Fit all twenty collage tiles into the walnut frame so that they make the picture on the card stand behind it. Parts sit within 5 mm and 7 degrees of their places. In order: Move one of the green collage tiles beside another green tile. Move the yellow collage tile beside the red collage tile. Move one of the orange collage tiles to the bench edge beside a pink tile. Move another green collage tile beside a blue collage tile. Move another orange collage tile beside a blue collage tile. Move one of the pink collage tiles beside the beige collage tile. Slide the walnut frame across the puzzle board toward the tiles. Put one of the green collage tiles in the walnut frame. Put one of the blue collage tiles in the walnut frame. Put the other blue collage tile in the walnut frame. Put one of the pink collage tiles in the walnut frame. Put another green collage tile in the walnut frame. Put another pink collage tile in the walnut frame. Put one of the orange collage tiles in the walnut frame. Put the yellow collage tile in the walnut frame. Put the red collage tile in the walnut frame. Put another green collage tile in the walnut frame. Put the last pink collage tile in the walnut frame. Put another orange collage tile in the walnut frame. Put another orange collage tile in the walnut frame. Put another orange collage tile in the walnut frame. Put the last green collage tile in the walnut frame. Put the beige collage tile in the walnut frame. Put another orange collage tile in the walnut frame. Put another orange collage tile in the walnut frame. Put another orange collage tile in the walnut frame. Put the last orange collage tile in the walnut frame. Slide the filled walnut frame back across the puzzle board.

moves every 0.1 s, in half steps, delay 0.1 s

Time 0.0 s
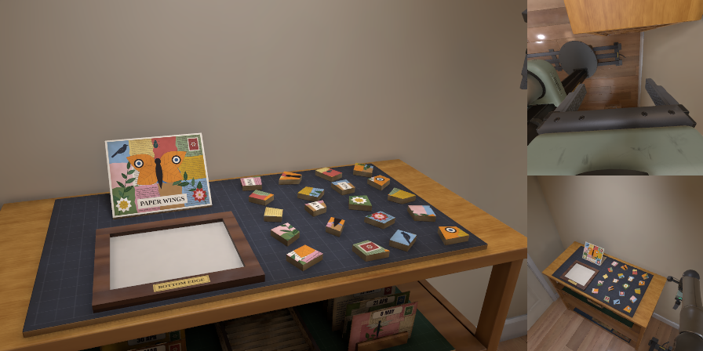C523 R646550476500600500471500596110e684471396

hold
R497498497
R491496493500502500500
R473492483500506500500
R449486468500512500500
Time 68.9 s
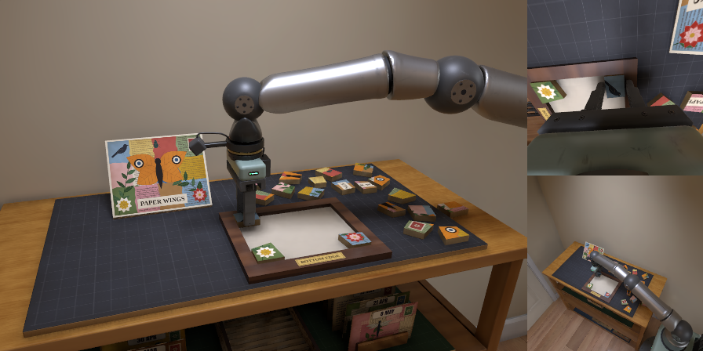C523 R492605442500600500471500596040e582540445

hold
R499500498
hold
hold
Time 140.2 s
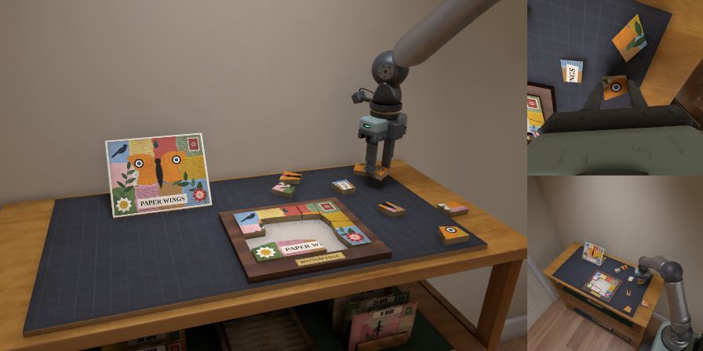C523 R565598488500600500578500563044e627482457

R424498431500458500500
R419500428500456500500
R418502427500456500500
R420500426500456500500
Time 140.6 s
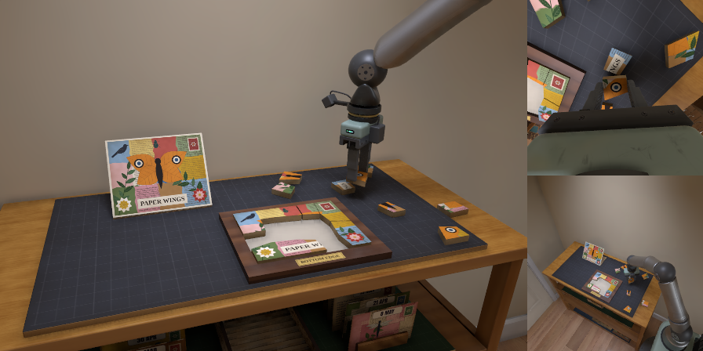C523 R549597474501600500554499584044e618488453

R420500426500456500500
R421500428498456501500
R421502428498456501500
R420502426500456500500
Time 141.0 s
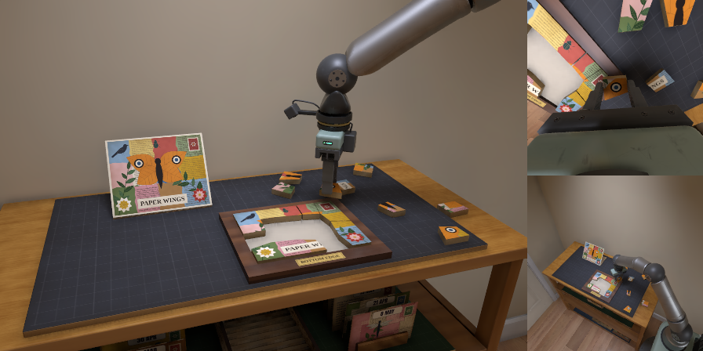C523 R531597457501600500523500597044e608496450

R420500426501456502500
R421502429499458503500
R426504434498460501500
R440510448500468500500
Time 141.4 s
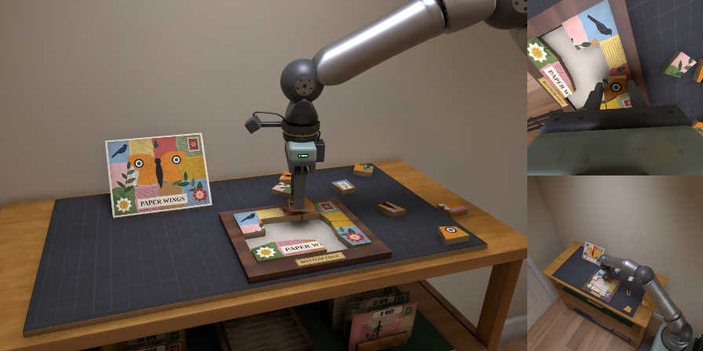C523 R514598441501600500490500599044e596510445

R460512463501478502500
R480508480499490503500
R493506494500496500500
hold
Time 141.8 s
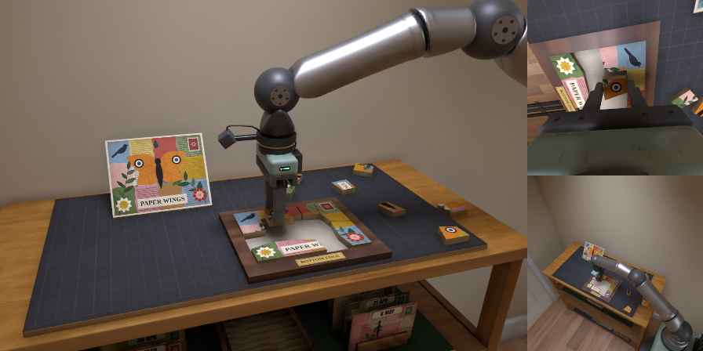C523 R506600434500600500476500597044e592517443

hold
hold
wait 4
R501504502
R499508503
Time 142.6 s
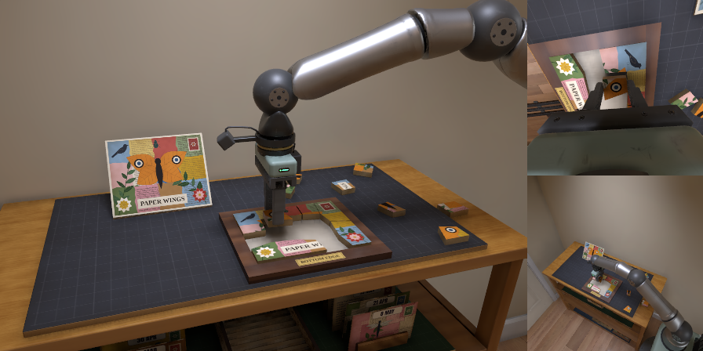C523 R506600435500600501475499597044e592517443

R498512501
R500514500
R498512501
R493508505
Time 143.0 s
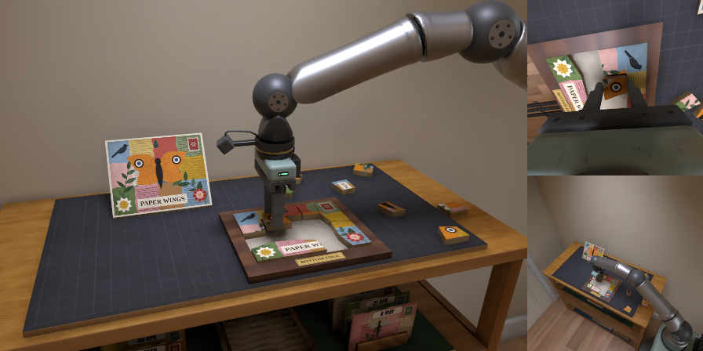C523 R506603435501600501475499597044e591518443

R495506504
R498504501
hold
R498502501500500500506
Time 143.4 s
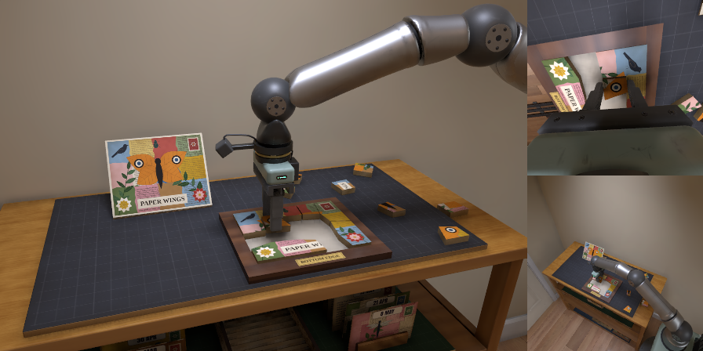C523 R505604435501600501475500597044e591519443

hold
R500500500
hold
hold
hold
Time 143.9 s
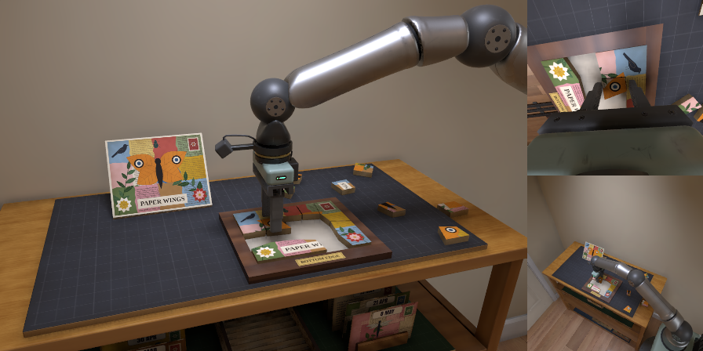C523 R505604435501600501475500597050e591519443

R500496500
R502490504500502500500
R505480522500504500500
R510474544500508500507
R518480571500514500500
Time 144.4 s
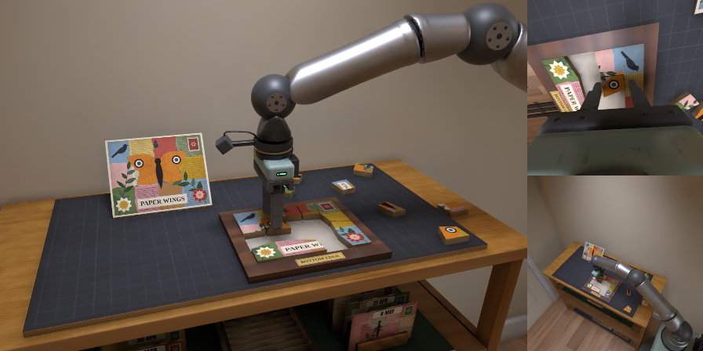C523 R506601439500600501478499597051e592516445

R524488594500520500500
R525496609500522500500
R524498611500522500500
R524500611500524500500
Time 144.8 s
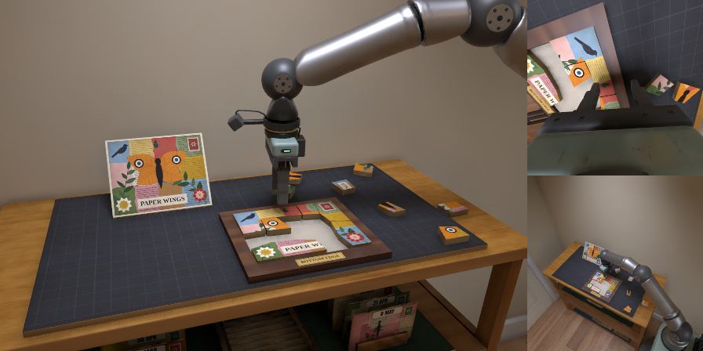C523 R511599460500600501492499600057e596510455

R527500613500524500500
R528502610500522500500
R526504604500520500500
R520508585500516500500
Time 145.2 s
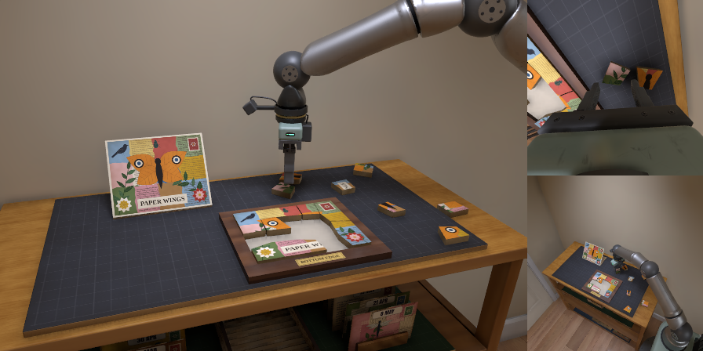C523 R517599484500600500510500600057e599508465

R513512560500512500500
R507510532500508500500
R503506512
hold
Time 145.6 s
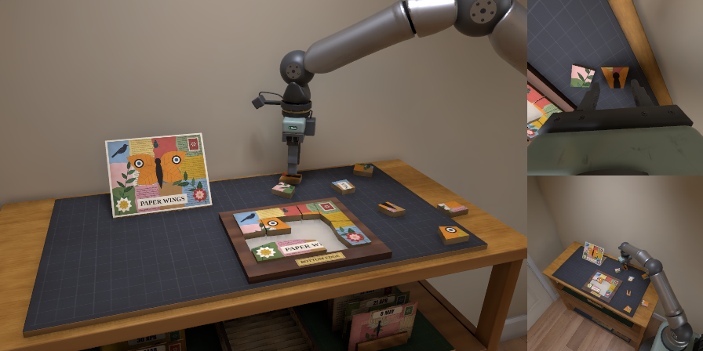C523 R519601495500600500518500598057e599509469

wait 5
R499500498
hold
hold
hold
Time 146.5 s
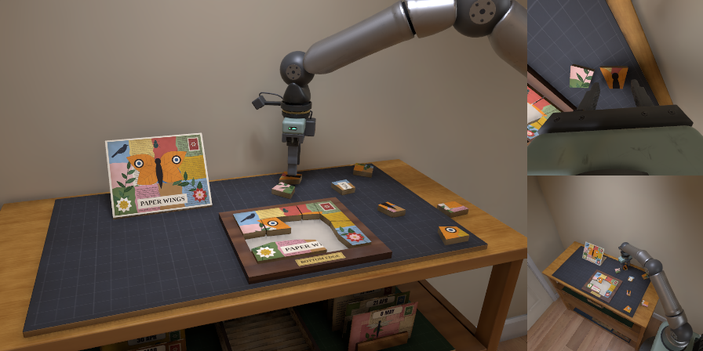C523 R519601495500600500518500598057e599510469

R500506500
R501510502
R501518502
R500524500
R498522501
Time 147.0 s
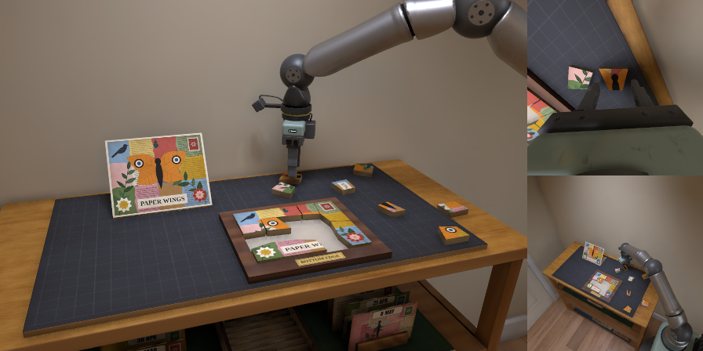C523 R519604495500600500518500598057e598511469

R498512501
R500504500
hold
hold
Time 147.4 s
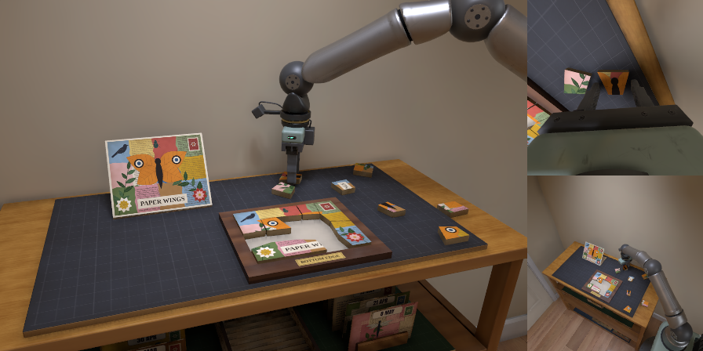C523 R519606495500600500518500598057e598512470

R500500500500500500483
hold
hold
hold
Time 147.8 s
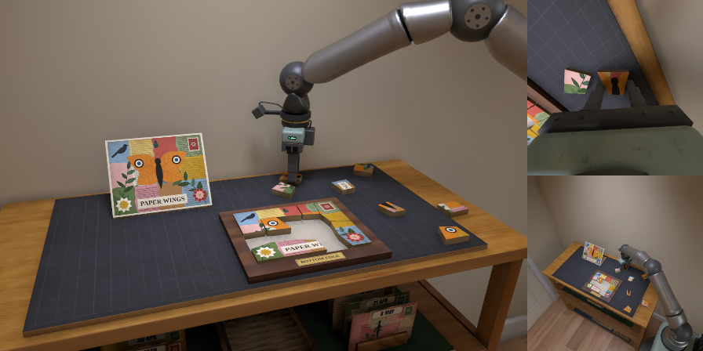C523 R519606495500600500518500598042e598512470

R500500500500500500497
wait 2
R500494500
R500486500
R500472496500502500500
R500460489500506500500
R498462466500518500500
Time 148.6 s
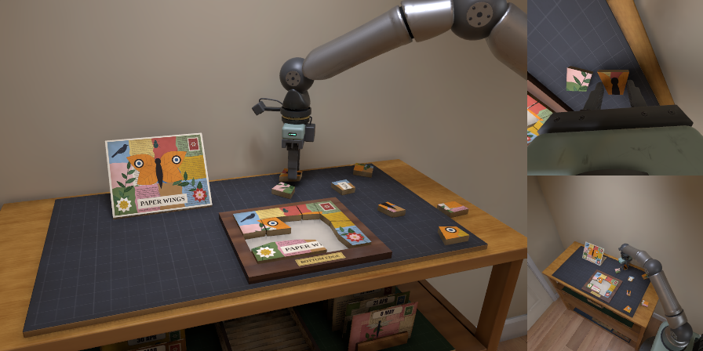C523 R519602495500600500519500598042e599509468

R499476442502532499500
R498488416502544499500
R498496400500552500500
R498500394500554500500
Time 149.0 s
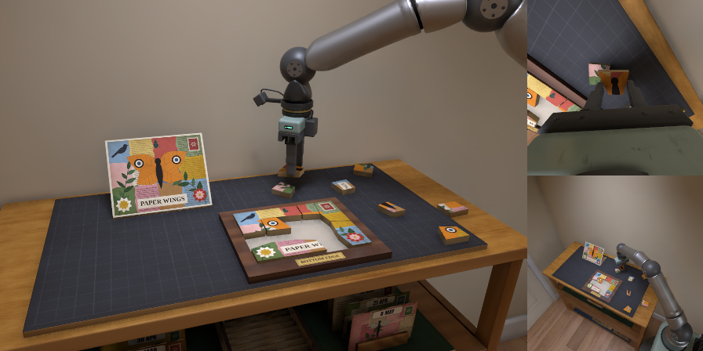C523 R519597480501600501544499590042e600505458

R498500394500556500500
R498500394500556500500
R498500394500556500500
R497502397500554500500
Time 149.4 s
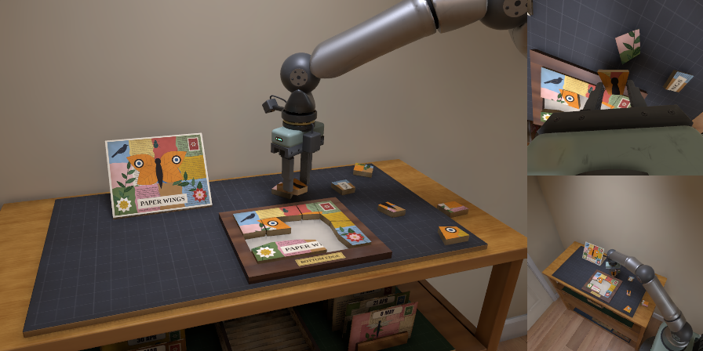C523 R518597453501600500581499559042e601504443

R498506405500550500500
R498508425500540500500
R498510451500528500500
R500508474498514501500
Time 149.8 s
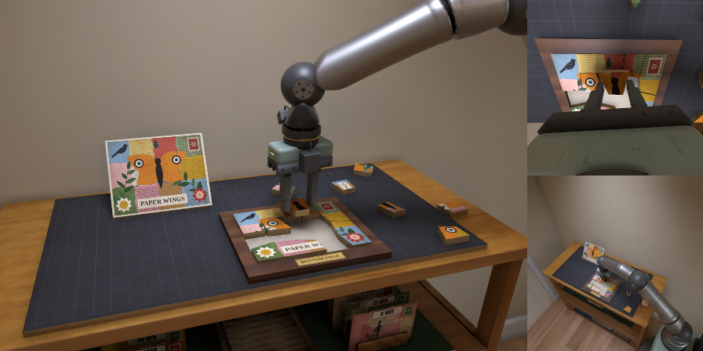C523 R518599438501600500594499534042e601506433

R500504491
R500502500
R498502501500500500500
hold
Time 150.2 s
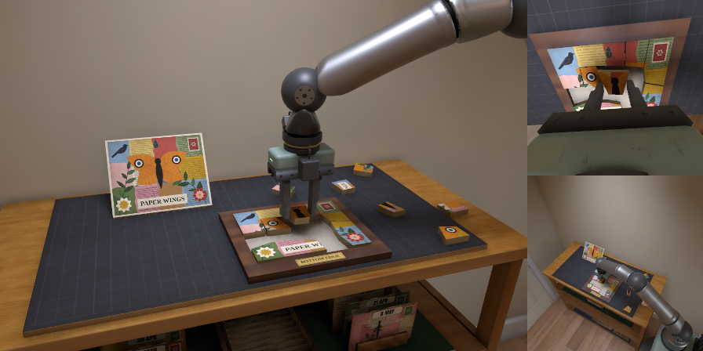C523 R518600436500600500595500530042e601506433

hold
R501504502
R501508502
R500512500
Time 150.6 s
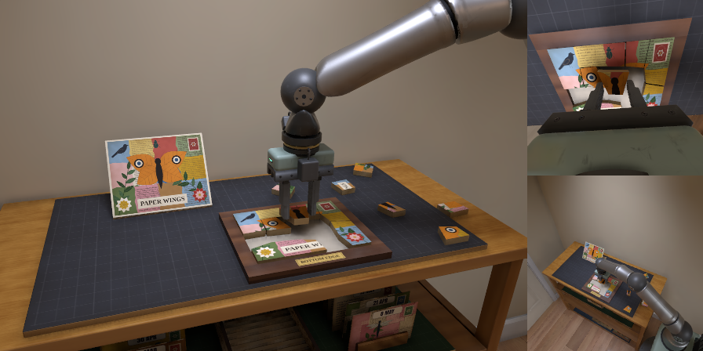C523 R518600436500600500595500530042e600507433

R498516501
R494514502
R493508503
R494504501
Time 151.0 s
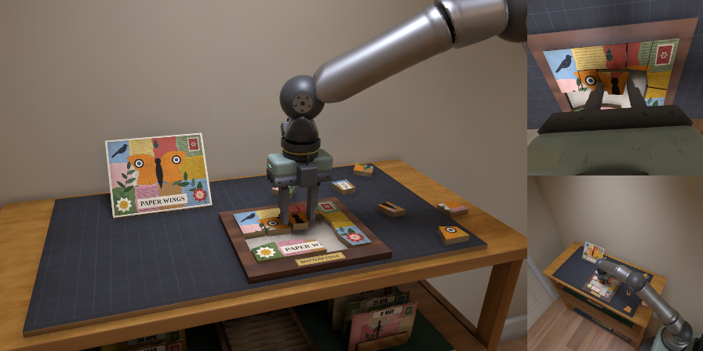C523 R517603436500600500595500530042e599508433

R497504499
hold
R500502500500500500506
hold
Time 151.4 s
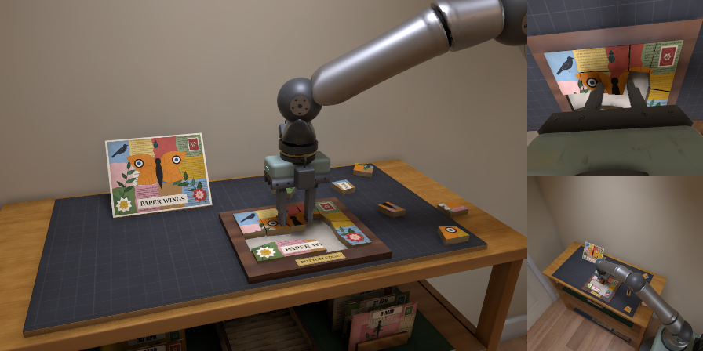C523 R516604436500600500595500530044e599509433

hold
hold
R500496500
R501492502
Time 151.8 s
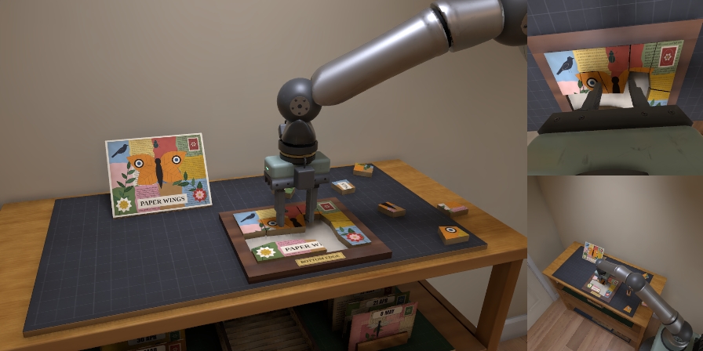C523 R516603436500600500595500530048e599509433

R499482513500494500500
R498476531500488500506
R497478558500476500500
R495486583500464500500
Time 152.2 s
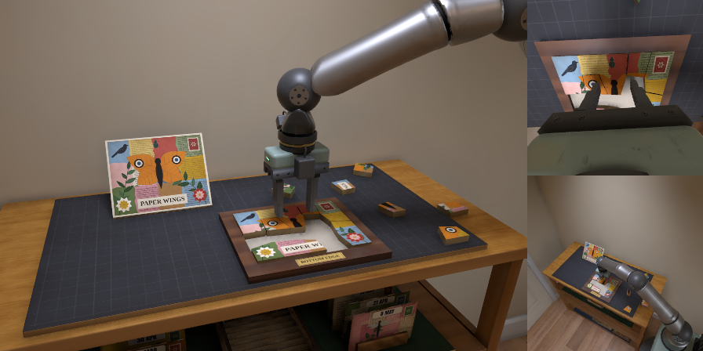C523 R516599443500600500592500540054e599507437

R495494598500456500500
R493498605500454500500
R493502604500454500500
R495506598500458500500
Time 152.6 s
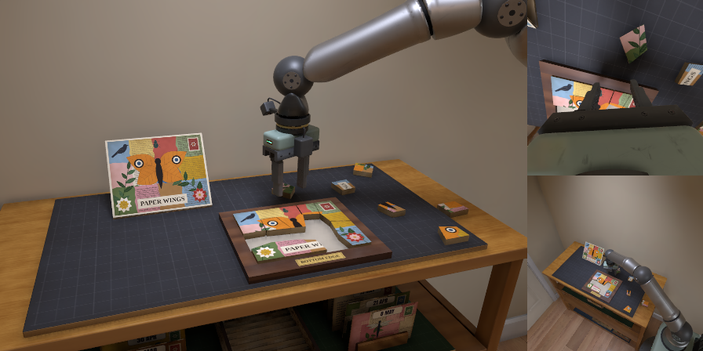C523 R514599466500600500573500568054e598508450

R496510576500466500500
R496512552500476500500
R499510527500488500500
R500504509
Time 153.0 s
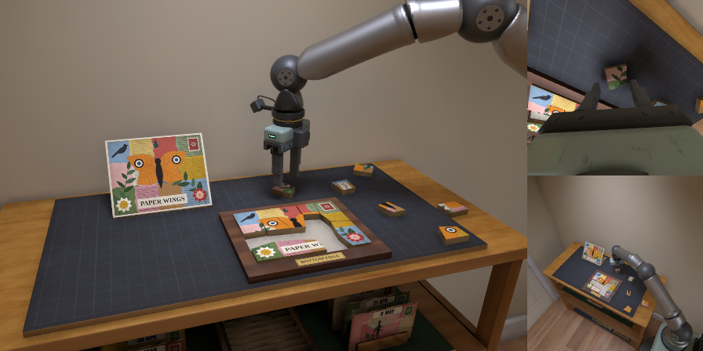C523 R514601478500600500559500581054e596511458

R500500500
hold
R500500500
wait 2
R500504500
R500512500
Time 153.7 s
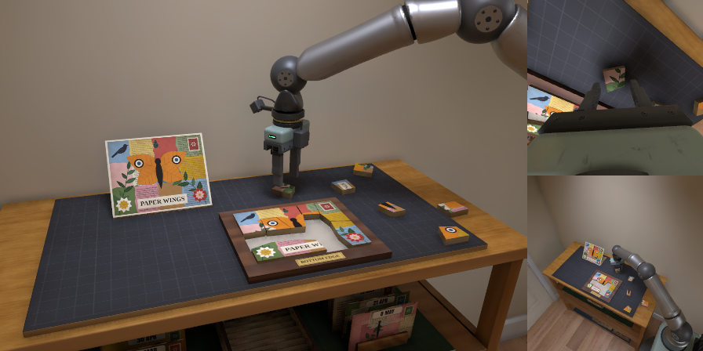C523 R514601478500600500559500581054e596511458

R500520500
R500526500
R500522500
R500514500
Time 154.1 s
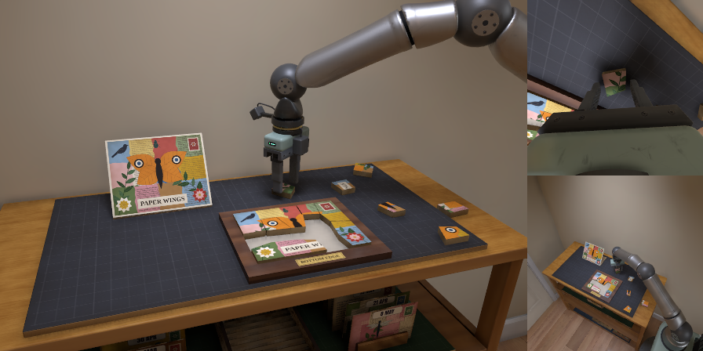C523 R514606478500600500559500581054e595513458

R500506500
hold
hold
R500500500500500500483
hold
